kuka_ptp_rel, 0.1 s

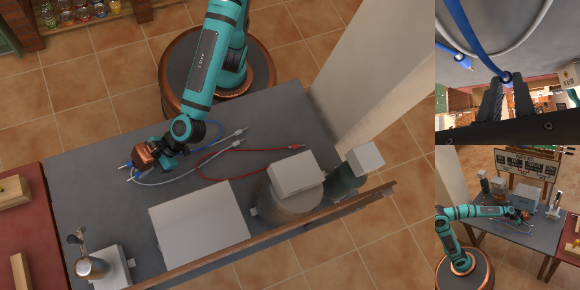R joints 54 -1 120 -63 34 85, 367 -611 61, -6 -77 -63, 100 -6 -1, 15. Camera 723 -667 1161, -25 26 -93, 59 80 7

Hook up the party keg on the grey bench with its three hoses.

PTP_REL {A1 1.31, A2 0.41, A3 -1.29, A4 7.66, A5 -1.62, A6 -10.51}
GRIP(0.0)
